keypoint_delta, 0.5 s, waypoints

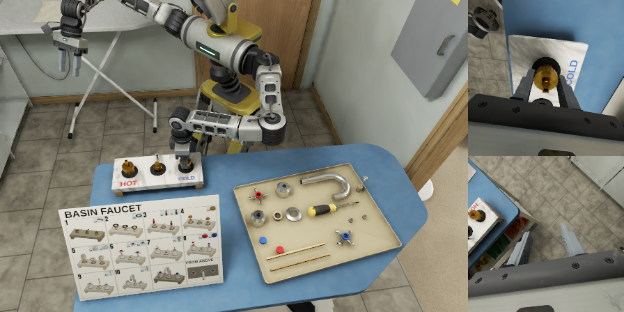R -556 744 1004, -20 88 -43, -90 0 43, 52. L -131 942 765, 1 100 0, 2 0 -100, 40. Base. Camera 1040, 4 76 64, 100 -5 0

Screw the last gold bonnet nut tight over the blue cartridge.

R500500500 L500500500500500487500500513 B500500500
